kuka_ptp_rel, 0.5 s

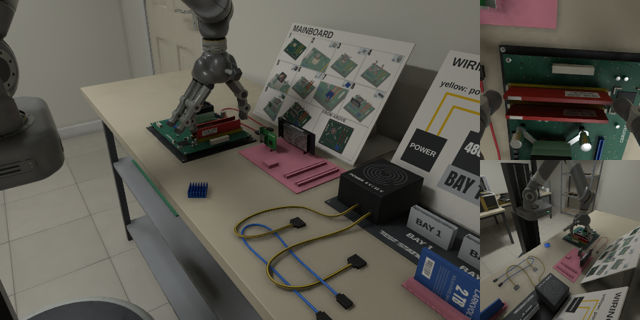R joints -48 36 -51 113 23 57 138, 548 58 70, 0 1 -100, -100 -4 0, 129, tips 0 -79 176, 30 123 159, 0 73 178, -30 118 163. Torso joints 700. Camera 143 -760 434, 44 76 -47, 86 -51 -2

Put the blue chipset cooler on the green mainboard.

PTP_REL {A1 6.55, A2 -11.34, A3 4.60, A4 5.99, A5 -13.46, A6 -2.55, A7 -32.55}
GRIP(118.1)
SET_thumb({thumb_x 0.0, thumb_y 8.7, thumb_z -0.2})
SET_middle({middle_x 0.0, middle_y 5.7, middle_z -0.2})
